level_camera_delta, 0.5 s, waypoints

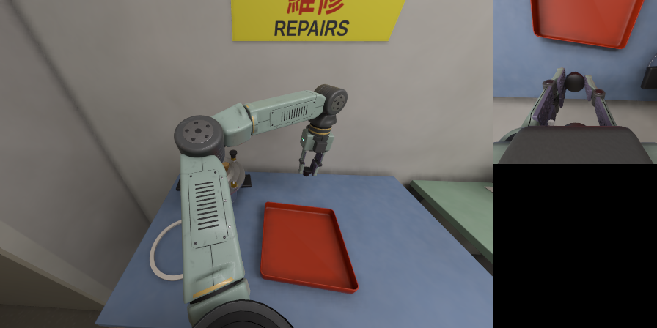R 224 382 466, 0 100 0, -100 0 1, 32. Base. Camera 561, 0 61 79, 100 0 0

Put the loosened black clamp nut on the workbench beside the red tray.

R512631502500505499491 B500500500
